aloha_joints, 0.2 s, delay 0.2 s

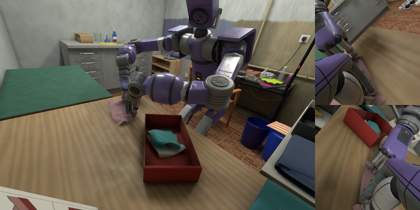R joints 102 57 -88 111 90 -46 -26, 468 -121 31, 3 -1 -100, 28 96 0, 0, tips 12 36 124, 21 49 125, 3 49 125, -13 47 122. L joints 97 29 -80 86 99 -62 -54, 493 -8 15, 3 -1 -100, 21 98 -1, 7, tips 16 -33 124, 21 -55 125, 4 -56 125, -13 -51 122. Torso joints 377. Base. Camera 792 567 406, -55 -70 -46, -81 58 8
[1.697, 0.500, -1.388, 1.505, 1.721, -1.083, -0.951, 0.07, 0.016, -0.033, 0.124, 0.021, -0.055, 0.125, 0.004, -0.056, 0.125, -0.013, -0.051, 0.122, 1.781, 0.996, -1.541, 1.932, 1.565, -0.795, -0.457, 0.00, 0.012, 0.036, 0.124, 0.021, 0.049, 0.125, 0.003, 0.049, 0.125, -0.013, 0.047, 0.122, 0.377, 0.000, 0.000, 0.000]

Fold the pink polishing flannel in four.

[1.694, 0.497, -1.392, 1.504, 1.715, -1.081, -0.949, 0.00, 0.015, -0.041, 0.124, 0.021, -0.046, 0.125, 0.004, -0.049, 0.125, -0.013, -0.048, 0.122, 1.781, 0.996, -1.541, 1.931, 1.566, -0.796, -0.457, 0.00, 0.016, 0.055, 0.117, 0.020, 0.038, 0.121, 0.004, 0.044, 0.123, -0.013, 0.047, 0.122, 0.377, 0.000, 0.000, 0.000]
